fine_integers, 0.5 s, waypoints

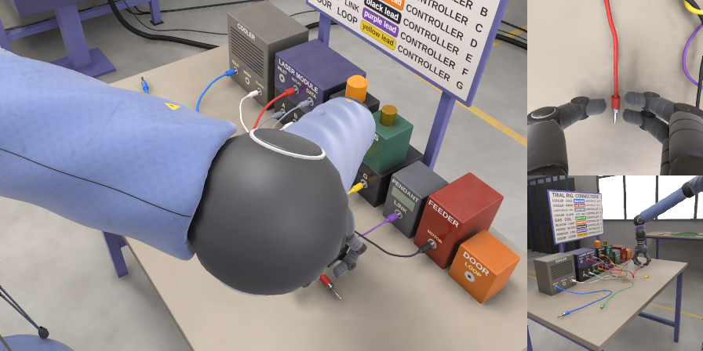R 609 -626 26, -2 -9 -100, 95 -31 1, 25, tips 0 -24 158, 15 23 160, -15 23 160. Base. Camera 93 -925 874, 53 47 -70, 66 -75 0
60871,-62640,2615,24951,18109,-1039,2475,0,-2441,15799,1517,2283,15989,-1517,2284,15980,0,0,0

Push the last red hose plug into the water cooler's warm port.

60985,-62530,684,24755,18382,-1032,2508,0,-2434,15802,1517,2316,16020,-1517,2295,15972,-1,0,2
